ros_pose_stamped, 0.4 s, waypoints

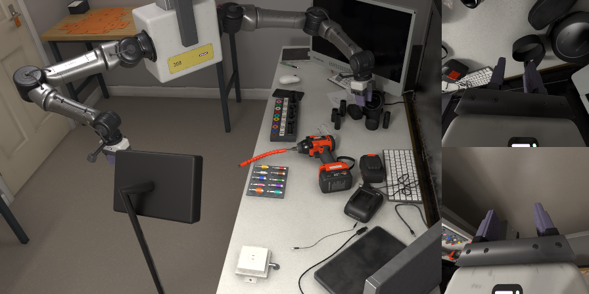R 310 -441 169, 0 0 -100, -84 -55 0, 64. L 539 540 134, 14 5 -99, -20 98 2, 36. Base. Camera 1523 -595 1091, -71 33 -62, 50 86 -12
right_pose: {position: {x: 0.3101, y: -0.4406, z: 0.1690}, orientation: {x: -0.879, y: 0.477, z: 0.001, w: 0.001}}
right_gripper: {position: 0.0638}
left_pose: {position: {x: 0.5388, y: 0.5399, z: 0.1344}, orientation: {x: -0.101, y: 0.992, z: 0.019, w: 0.071}}
left_gripper: {position: 0.0358}
base: {forward: 0.0000, left: 0.0000, turn_left: 0.000}

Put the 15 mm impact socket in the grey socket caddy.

right_pose: {position: {x: 0.3103, y: -0.4407, z: 0.1691}, orientation: {x: -0.879, y: 0.477, z: 0.001, w: 0.001}}
left_pose: {position: {x: 0.6094, y: 0.6107, z: 0.1263}, orientation: {x: -0.256, y: 0.962, z: 0.028, w: 0.094}}
base: {forward: 0.0001, left: -0.0002, turn_left: 0.000}
